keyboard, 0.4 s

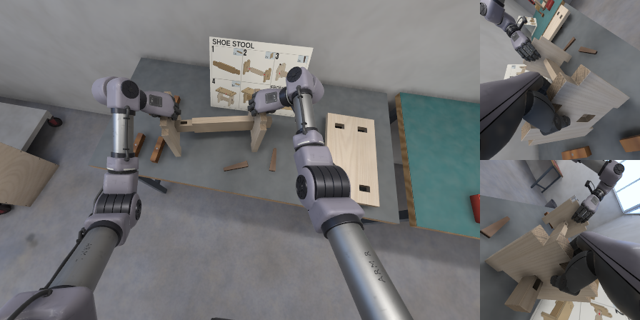R 74 655 454, -18 93 33, -98 -14 -13, 18, tips 15 29 124, 22 62 126, 5 62 125, -12 63 122, -31 62 109. L -268 634 423, -10 94 33, -100 -9 -3, 18, tips 16 -27 125, 22 -60 125, 5 -60 125, -12 -59 122, -30 -58 109. Base. Camera 831, 0 93 36, 100 0 0

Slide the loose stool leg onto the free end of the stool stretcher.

R> x15 L> d31 f2 w2 x15
